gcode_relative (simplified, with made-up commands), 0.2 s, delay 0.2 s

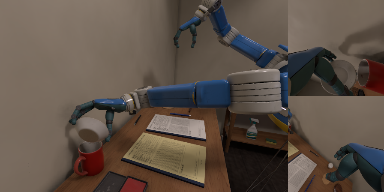R 570 -59 432, 1 1 -100, 100 2 1, 60, tips 15 9 125, 21 83 125, 4 84 125. L 790 462 171, 20 76 -62, -78 -26 -57, 96, tips 18 24 117, 21 -101 125, 3 -90 125. Base. Camera 475 780 406, 35 -89 -30, -93 -36 0

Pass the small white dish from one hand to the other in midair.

T1 G91 G1 X2.5 Y17.4 Z-22.2 A2.9 B-5.2 C4.5 S45.3
T1 M100 (thumb) -0.4 -2.6 0.9
T1 M100 (index) 0.0 -0.8 0.5
T1 M100 (middle) 0.0 -4.8 -0.5
T2 G91 G1 X-5.9 Y-1.2 Z1.4 A-7.9 B-1.1 C-1.0 S90.5
